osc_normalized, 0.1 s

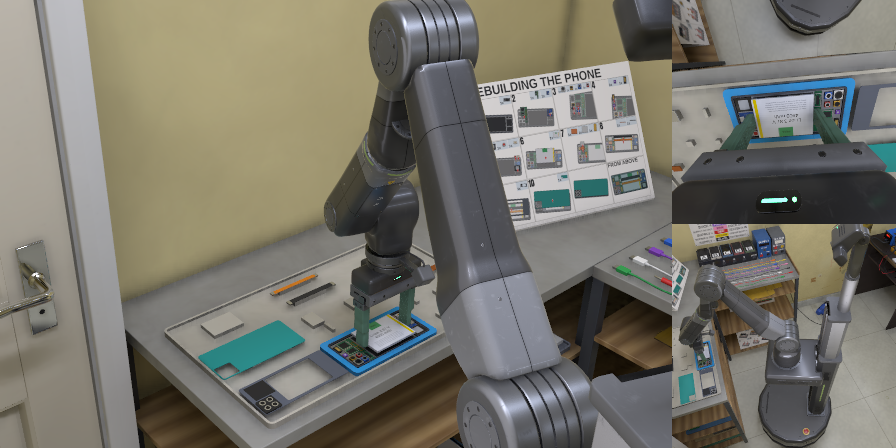R 531 -25 30, 0 0 -100, -37 93 0, 83. Base. Camera -556 429 866, 83 -28 -48, -32 -95 1

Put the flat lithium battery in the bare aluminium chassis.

[0.000, 0.000, -0.013, 0.000, 0.000, 0.000, -0.46, 0.000, 0.000, 0.000]
